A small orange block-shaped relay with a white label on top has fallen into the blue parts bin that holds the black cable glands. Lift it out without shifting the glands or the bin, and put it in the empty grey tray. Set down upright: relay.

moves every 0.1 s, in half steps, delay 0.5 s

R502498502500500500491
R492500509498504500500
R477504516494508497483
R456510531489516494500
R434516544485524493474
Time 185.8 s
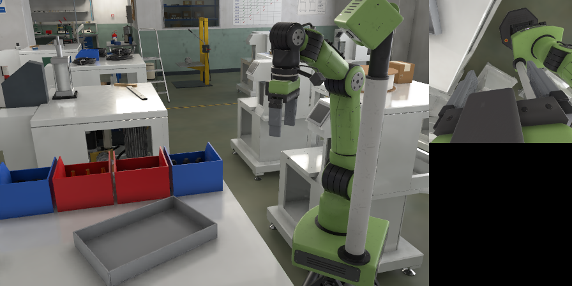C519 R544570492500600500551500586094e591543524

R420520552483530491500
R414522555481532491500
R412528556479532490500
R414530555481532491500e407534525
R416534553481534491500e412538542
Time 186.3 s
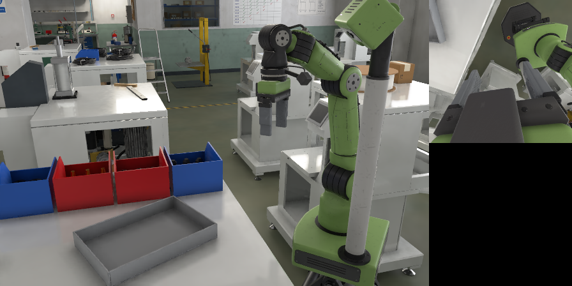C519 R537571496503600494558503581074e588543523

R418538553479534490500e416544553
R421542550480532488500e418552553
R423548546482532489500e420560552
R428558541482532489500e433560550
R435568536482530487500e445560552
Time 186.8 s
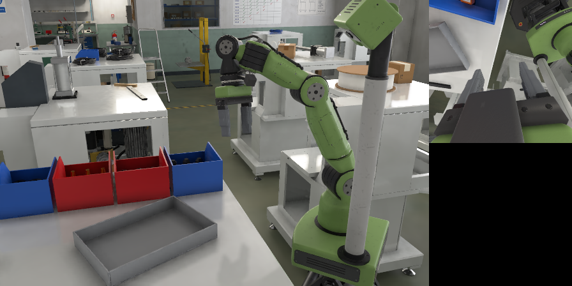C519 R513579510508597475579509560068e567549524

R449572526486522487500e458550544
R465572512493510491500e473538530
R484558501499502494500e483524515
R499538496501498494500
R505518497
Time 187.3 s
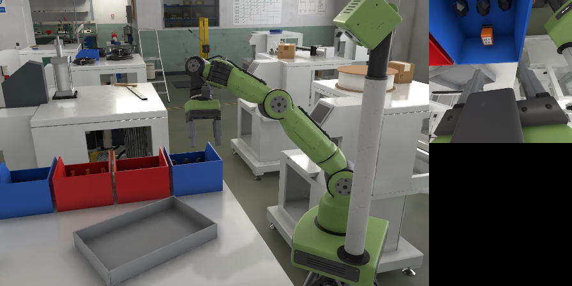C519 R492593522509589456594507533068e546564537

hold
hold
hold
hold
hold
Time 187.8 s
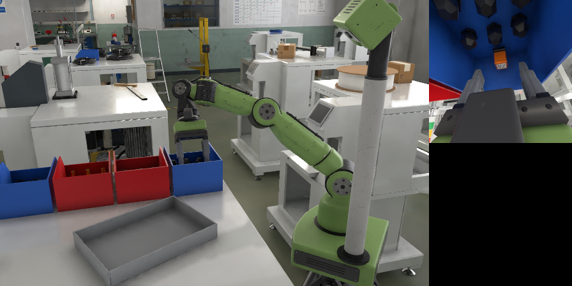C519 R485608524513587452596500526068e539573544

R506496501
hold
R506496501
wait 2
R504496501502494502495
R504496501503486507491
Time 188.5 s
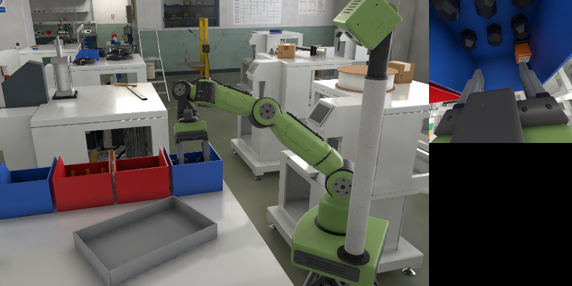C519 R485608524513587452596500526068e539572544

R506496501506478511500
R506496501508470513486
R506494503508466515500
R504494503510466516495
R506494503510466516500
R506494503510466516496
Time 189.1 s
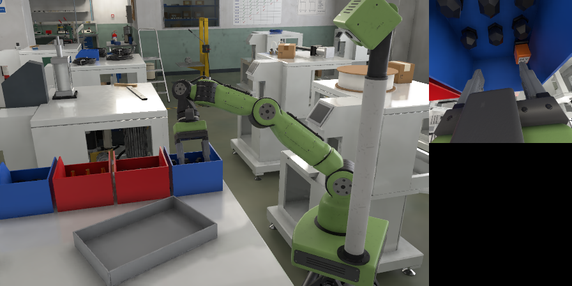C519 R485608524514588454594502533062e539572544

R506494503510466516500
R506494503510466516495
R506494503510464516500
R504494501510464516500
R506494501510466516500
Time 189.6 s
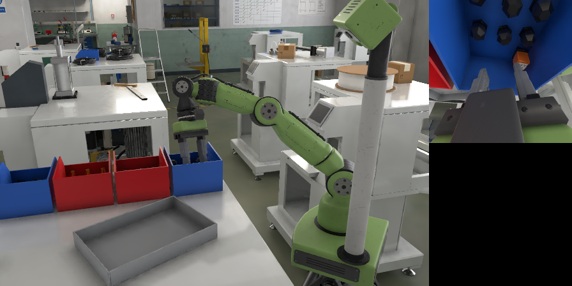C519 R485607524514593466579511560045e540570541

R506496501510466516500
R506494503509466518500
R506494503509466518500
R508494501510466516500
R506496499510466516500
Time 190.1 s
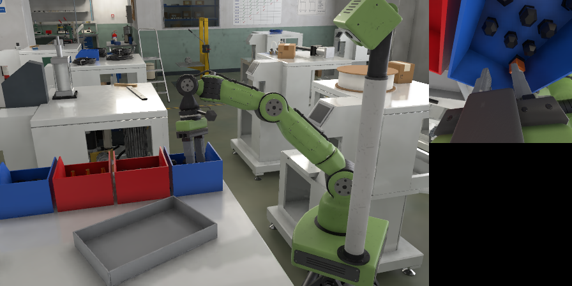C519 R486606525509597478553514583040e543567539

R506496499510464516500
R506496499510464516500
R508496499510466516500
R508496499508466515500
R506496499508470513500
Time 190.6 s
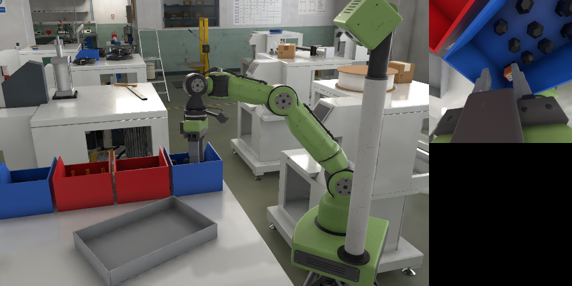C519 R486606525499599488522512597040e550560537

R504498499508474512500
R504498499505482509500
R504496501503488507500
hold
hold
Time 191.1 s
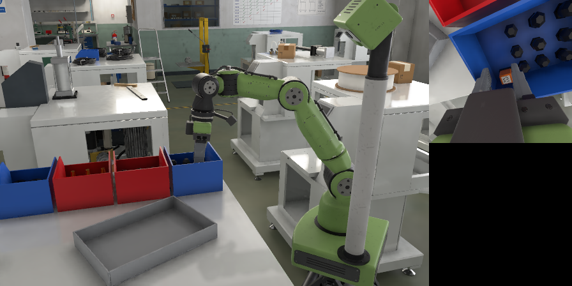C519 R487606525488599494489505599040e557555533

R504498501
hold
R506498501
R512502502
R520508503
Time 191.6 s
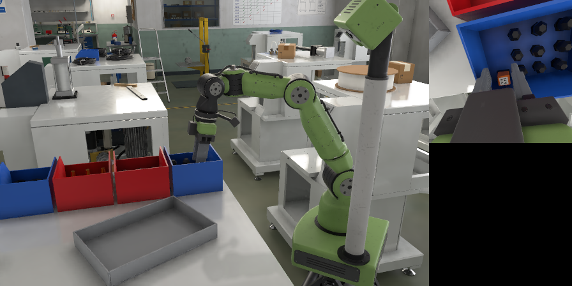C519 R487606524483598496477500597040e561552530

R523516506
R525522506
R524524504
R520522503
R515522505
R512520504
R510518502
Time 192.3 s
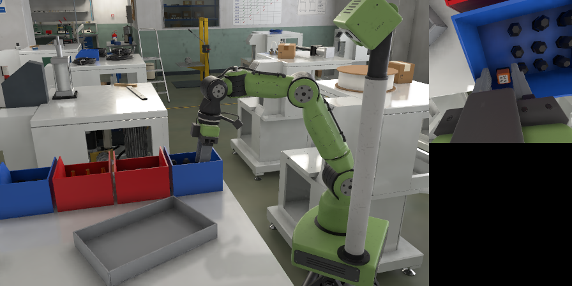C519 R490608525483598496477500597040e564551529

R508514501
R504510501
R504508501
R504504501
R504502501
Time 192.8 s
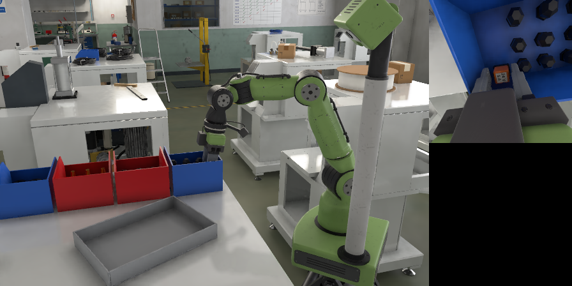C519 R494615526483598495477501597040e568549527

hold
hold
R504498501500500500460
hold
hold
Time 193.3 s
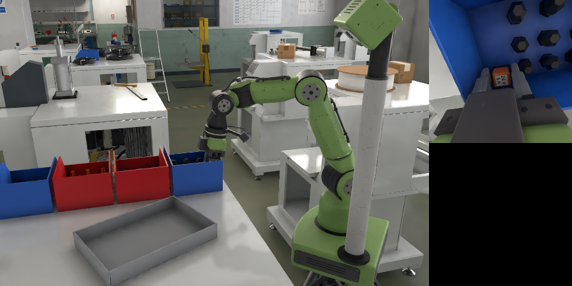C519 R495618526483598496477500597040e568549526

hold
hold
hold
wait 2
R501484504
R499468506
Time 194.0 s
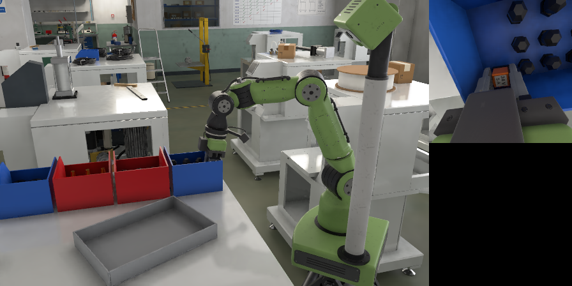C519 R495618526483598496477500597033e568549526

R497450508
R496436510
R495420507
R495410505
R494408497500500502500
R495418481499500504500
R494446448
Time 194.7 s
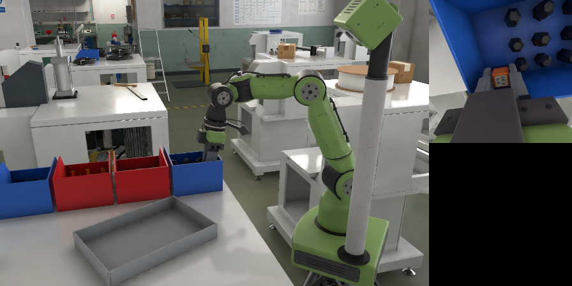C519 R494611527483598496477500597033e568549527

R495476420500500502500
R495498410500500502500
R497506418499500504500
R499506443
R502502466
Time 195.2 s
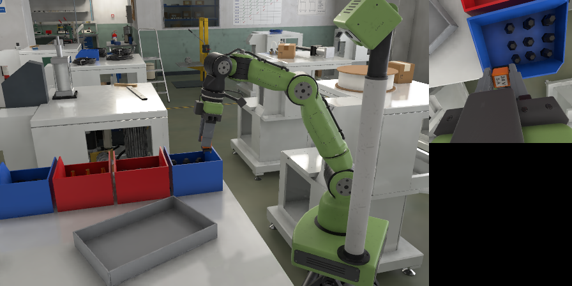C519 R492589525481598496477500597033e564551534

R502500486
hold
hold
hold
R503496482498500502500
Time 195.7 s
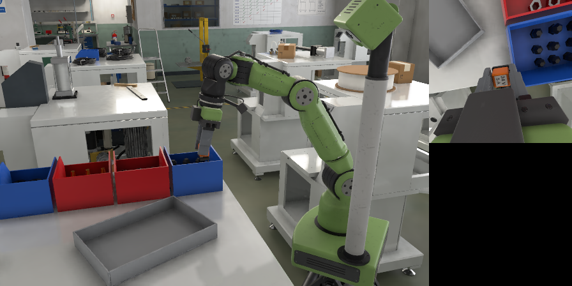C519 R490590505480598496477499597033e561553525

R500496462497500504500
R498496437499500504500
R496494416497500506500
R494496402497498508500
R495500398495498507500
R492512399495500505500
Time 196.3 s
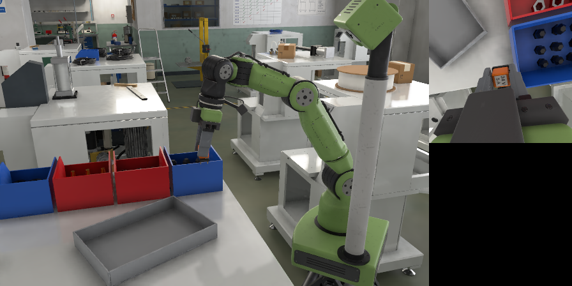C519 R490590503479598495477500597033e560553524

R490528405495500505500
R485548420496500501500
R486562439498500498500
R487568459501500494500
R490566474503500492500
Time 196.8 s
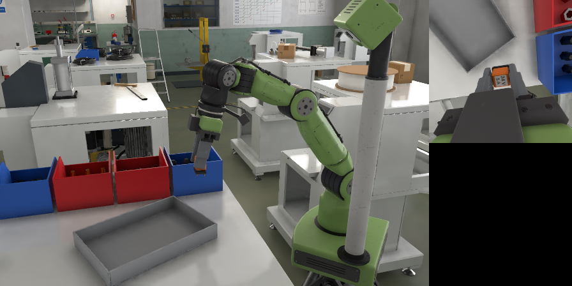C519 R488590481475596492476502597033e557557512

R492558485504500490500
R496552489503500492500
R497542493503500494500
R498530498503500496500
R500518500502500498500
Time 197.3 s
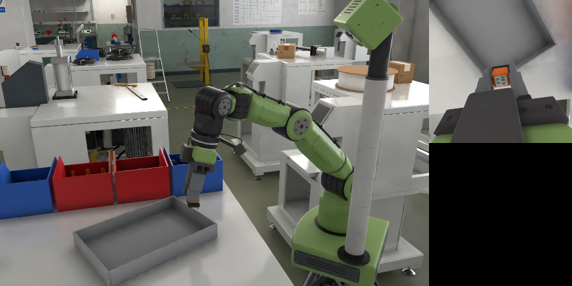C519 R484603461476597491477503597033e550567501

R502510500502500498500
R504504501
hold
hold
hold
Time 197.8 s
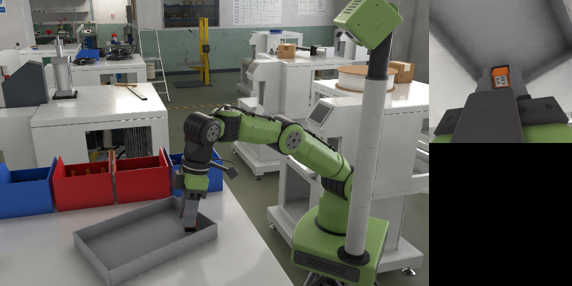C519 R482617458482598494477502597033e545574497

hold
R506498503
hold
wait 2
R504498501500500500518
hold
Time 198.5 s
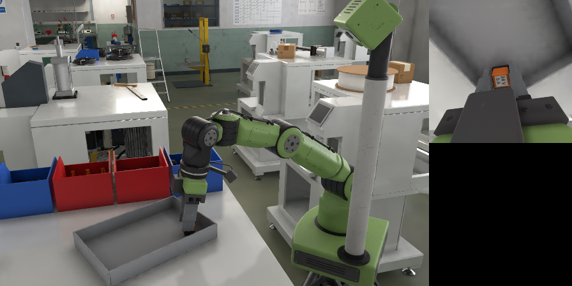C519 R482618458483598495477501597033e544576496

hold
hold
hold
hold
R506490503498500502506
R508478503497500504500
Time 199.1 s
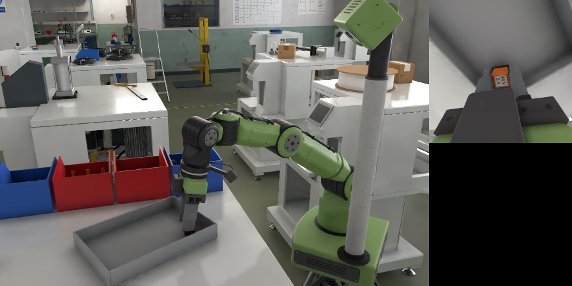C519 R482618458483598495477501597033e545576496

R511460506497500506500
R515444507494500509500
R523434510494498509500
R532430513497498508500
R534438514
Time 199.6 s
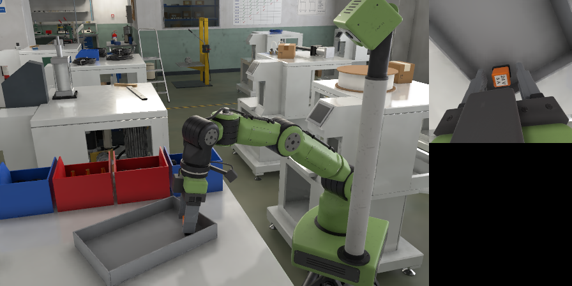C519 R482617458483598494477502597057e545575496

R527458511
R517478507
hold
R506496503
hold
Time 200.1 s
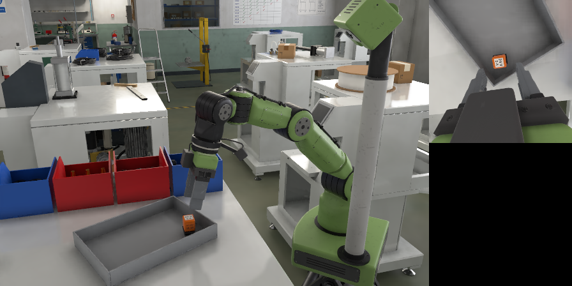C519 R487602461476597491476503597057e552566500

hold
hold
hold
hold
hold
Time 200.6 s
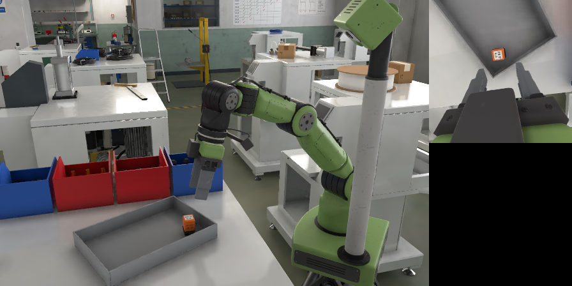C519 R489598462476597491476503597057e554563501

hold
hold
hold
hold
hold
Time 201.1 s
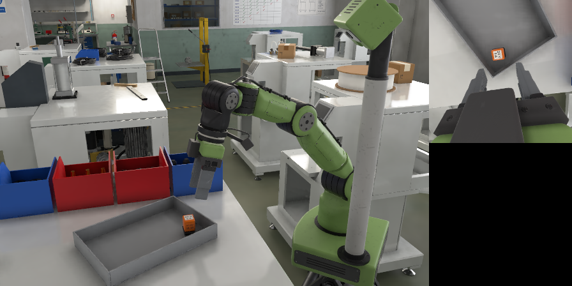C519 R489598462476597491476503597057e554563502

done
